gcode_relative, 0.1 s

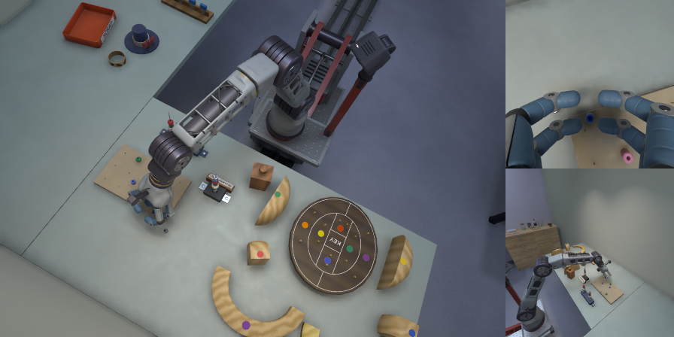R 969 -195 854, 44 -13 -89, -27 -96 0, 19, tips 18 -18 131, 18 18 131, -18 17 130, -18 -18 131. Base. Camera 1119 85 1781, -41 -8 -91, -45 89 12

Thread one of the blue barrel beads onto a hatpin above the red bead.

G91 G1 X0.2 Y0.1 Z-2.7 A0.0 B0.0 C0.0 S19.2
